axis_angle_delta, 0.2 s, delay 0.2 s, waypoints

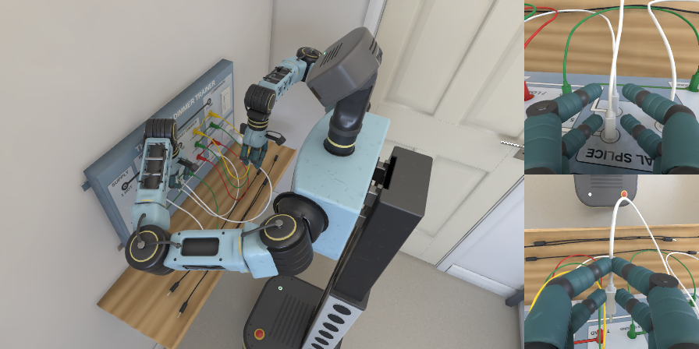R 304 -93 306, 0 14 -99, 1 99 14, 0, tips 19 -6 131, 19 5 132, -19 10 131, -19 -12 131. L 493 55 273, 7 -14 -99, 2 99 -14, 19, tips 18 18 131, 19 -17 131, -19 -17 131, -19 17 131. Base. Camera 2 545 1016, 26 -62 -74, -90 -43 5

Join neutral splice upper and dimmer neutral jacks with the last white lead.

right position: 0.1 0.0 0.0; rotation: -0.53 0.77 -0.35 0.4; gripper: 0.0; thumb: 0.0 1.4 -0.7; index: 0.0 -2.2 -1.3; middle: 0.0 -2.0 -1.0; ring: 0.0 2.0 -1.0
left position: 0.1 0.0 -0.1; rotation: -0.52 0.84 0.16 0.6; gripper: 2.1; thumb: 0.0 0.1 0.0; index: 0.0 -0.1 0.0; middle: 0.0 -0.1 0.0; ring: 0.0 0.2 0.0
base: 0.0 0.0 0.0
